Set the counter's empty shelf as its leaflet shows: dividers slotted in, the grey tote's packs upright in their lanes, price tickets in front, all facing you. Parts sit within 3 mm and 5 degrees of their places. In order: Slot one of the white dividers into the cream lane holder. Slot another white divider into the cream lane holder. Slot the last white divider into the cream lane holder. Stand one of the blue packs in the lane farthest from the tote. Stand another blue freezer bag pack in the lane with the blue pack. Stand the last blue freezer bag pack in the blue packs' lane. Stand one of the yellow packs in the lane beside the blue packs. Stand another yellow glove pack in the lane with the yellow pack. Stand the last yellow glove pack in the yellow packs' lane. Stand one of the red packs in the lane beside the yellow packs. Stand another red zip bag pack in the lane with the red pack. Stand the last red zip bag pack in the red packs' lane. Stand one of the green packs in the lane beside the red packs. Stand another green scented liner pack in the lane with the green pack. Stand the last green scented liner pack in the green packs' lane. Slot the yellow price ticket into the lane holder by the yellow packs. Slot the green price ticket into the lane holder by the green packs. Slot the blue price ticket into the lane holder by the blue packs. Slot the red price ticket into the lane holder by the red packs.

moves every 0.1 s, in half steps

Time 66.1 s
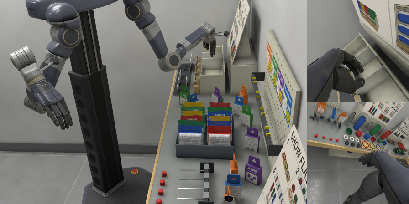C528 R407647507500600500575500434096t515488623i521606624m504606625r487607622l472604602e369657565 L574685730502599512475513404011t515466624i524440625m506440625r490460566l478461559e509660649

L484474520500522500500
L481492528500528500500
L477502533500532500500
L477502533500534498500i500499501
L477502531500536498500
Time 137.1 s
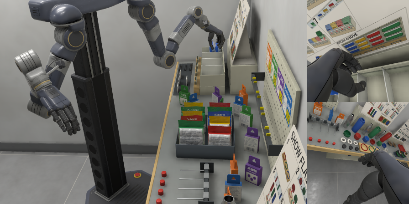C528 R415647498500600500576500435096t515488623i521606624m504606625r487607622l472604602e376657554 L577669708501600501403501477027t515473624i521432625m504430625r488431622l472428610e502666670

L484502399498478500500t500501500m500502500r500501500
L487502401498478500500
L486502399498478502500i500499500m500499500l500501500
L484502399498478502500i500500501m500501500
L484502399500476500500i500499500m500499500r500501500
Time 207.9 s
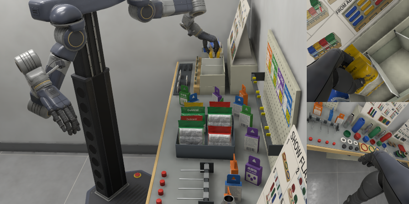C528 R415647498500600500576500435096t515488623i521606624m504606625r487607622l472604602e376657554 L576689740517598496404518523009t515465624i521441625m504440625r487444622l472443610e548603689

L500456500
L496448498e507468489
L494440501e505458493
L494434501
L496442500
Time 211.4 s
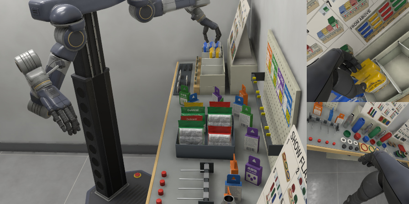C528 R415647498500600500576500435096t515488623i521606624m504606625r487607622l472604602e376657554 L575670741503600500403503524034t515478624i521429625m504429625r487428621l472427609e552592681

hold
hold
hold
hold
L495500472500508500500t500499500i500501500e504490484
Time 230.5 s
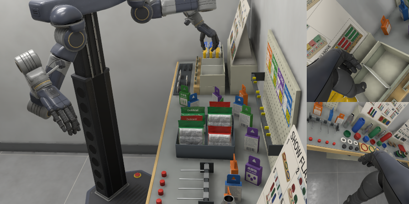C528 R415647498500600500576500435096t515488623i521606624m504606625r487607622l472604602e376657554 L566669704499600502413499549031t515476624i521430625m504430626r488429622l472427609e556591654

L496500396498522500500e490488417
L496502396498524500500r500501500l500501500e484492417
L498502398500524502500e478494414
L498502398500524502500e472488412
L496502396500524500500e464486413
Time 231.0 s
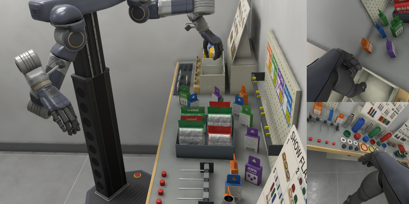C528 R415647498500600500576500435096t515488623i521606624m504606625r487607622l472604602e376657554 L565670675499600502427498568031t515476624i521430625m504430626r488430622l472428609e550588629

L496502396498522500500t500499500m500501500e458488414
L498500398498522502500i500501500e452484418
L498502398500524502500e447482425
L496502398500524500500e443482431
L498500398500522500500t500499500m500501500r500501500e437484434
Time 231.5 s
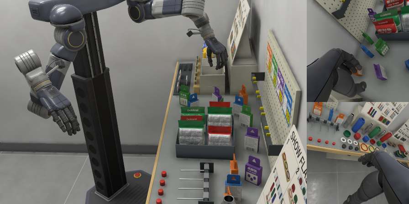C528 R415647498500600500576500435096t515488623i521606624m504606625r487607622l472604602e376657554 L565670645499600503444497583029t515475624i521431625m504431625r488430622l472428609e536583607

L498502398500522500500e436486442
L498502398500524500500e437486450
L498500396500524500500e436486456
L496500396500524500500i500501500l501501500e438486464
L498502398500524500500
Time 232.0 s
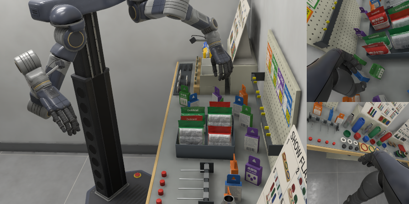C528 R415647498500600500576500435096t515488623i521606624m504606625r487607622l472604602e376657554 L564671615499600504464496593028t515475625i521432625m504432625r488431622l472429609e518579593

L498502398498522500500
L498502398498522500500e454498478
L499500400500524500500t500499500r500501500l500501500e458498482
L499500400500524500500e469502487
L498502398500522500500e473506489
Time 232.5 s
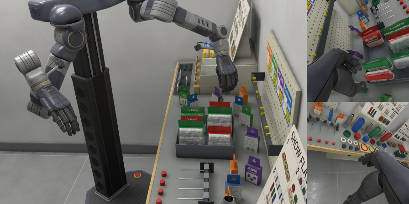C528 R414647498500600500576500435096t515488623i521606624m504606625r487607622l472604602e376657554 L564671589499600504484496599027t515474625i521432625m504432625r488431622l473430609e506579587

L498502398500522498500e477510490
L498500398500524498500t500499500m500501500e485518491
L499500400500524500500i500501500e495520494
L499502400500522500500e506522497
L499502400498522500500
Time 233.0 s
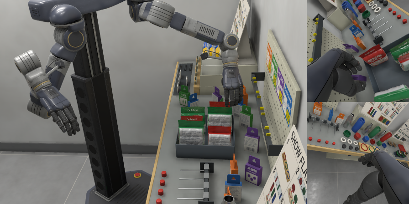C528 R414647498500600500576500435096t515488623i521606624m504606625r487607622l472604602e376657555 L564672556501600506509494599025t515473625i521433625m504433625r488432622l473430609e502584585

L499500404498522500500r500501500l500501500
L499500422500518498500
L499500446500514498500
L500498474
L500498496
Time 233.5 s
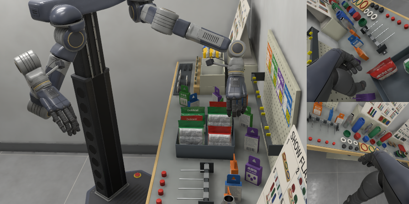C528 R414647497500600500576500435096t515488623i521606624m504606625r487607622l472604602e376657554 L563673540502600506521494598025t515473625i521433625m504433625r488433622l473431609e506591586

L500498502
L500498502498500500500
hold
hold
hold
L501498506
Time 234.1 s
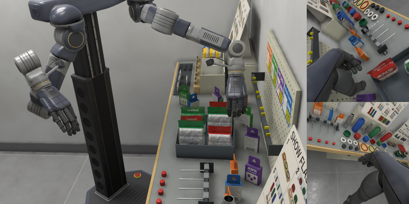C528 R414647498500600500576500435096t515488623i521606624m504606625r487607622l472604602e376657554 L564673540502600505521495598025t515473625i521433625m504433625r488433622l473431609e506591586

hold
hold
L500498504
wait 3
Le489528495
Re502498498 Le481548494
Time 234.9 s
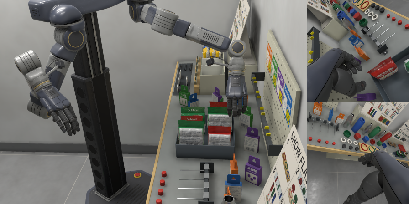C528 R414647498500600500576500435096t515488623i521606624m504606625r487607622l472604602e376657555 L564672540502600505521495598025t515473625i521433625m504433625r488433622l473431609e505593585

Le485554495
Le490554499
Le490554503
Le491554507
Le499552508
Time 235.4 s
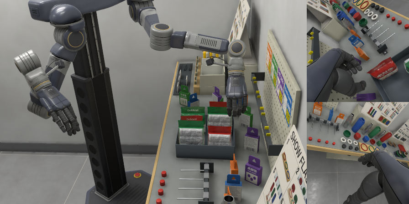C528 R414647498500600500576500435096t515488623i521606624m504606625r487607622l472604602e376657555 L564672540502600505521494598025t515473625i521433625m504433625r488433622l473431609e501608585

Le501552512
Le503554516
Le506550518
Le510546519
L500498504e512544521
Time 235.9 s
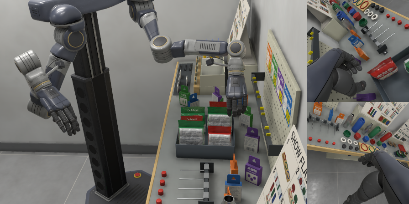C528 R414647498500600500576500435096t515488623i521606624m504606625r487607622l472604602e376657554 L564672540502600505521494598025t515473625i521433625m504433625r488433622l473431609e501622589

Le514544525
Le517540527
Le519536526
hold
Le507508509
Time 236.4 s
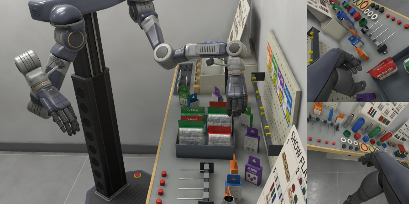C528 R414647498500600500576500435096t515488623i521606624m504606625r487607622l472604602e376657554 L564672540502600506521494598025t515473625i521433625m504433625r488433622l473431609e505632595

hold
hold
hold
L480510498496502500500
L459522494494504501500
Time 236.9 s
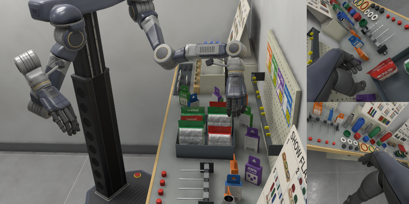C528 R415647498500600500576500435096t515488623i521606624m504606625r487607622l472604602e376657555 L562673540501600504522496598025t515473625i521433625m504433625r488433622l473431609e504633596

L449532491494506501500
L449538491494504503500
L463548495496502502500
L482556500498502500500
L494556501498502500500
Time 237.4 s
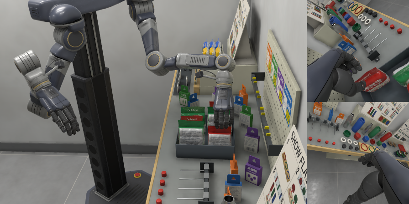C528 R414647498500600500576500435096t515488623i521606624m504606625r487607622l472604602e376657555 L551686537500600500525500597025t515473625i521433625m504433625r488433622l473431609e495641599

L498552502
L500544504
L500538504
L498536502e502502502
L498532502
